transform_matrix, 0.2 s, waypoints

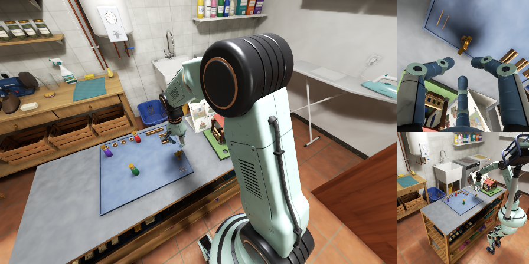R 468 49 150, 0 0 -100, 100 2 0, 33, tips 0 -25 146, 21 12 147, -21 12 147. Base. Camera 41 171 684, 60 -33 -73, -48 -87 0
matrix: -0.025 1.000 -0.001 0.468 1.000 0.025 0.000 0.049 0.000 -0.001 -1.000 0.150; gripper: 0.033; thumb: 0.000 -0.025 0.146; index: 0.021 0.012 0.147; middle: -0.021 0.012 0.147
base: 0.000 0.000 0.000

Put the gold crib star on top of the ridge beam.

matrix: 0.028 1.000 -0.001 0.469 1.000 -0.028 0.000 0.062 0.000 -0.001 -1.000 0.122; index: 0.021 0.013 0.146; middle: -0.022 0.013 0.147
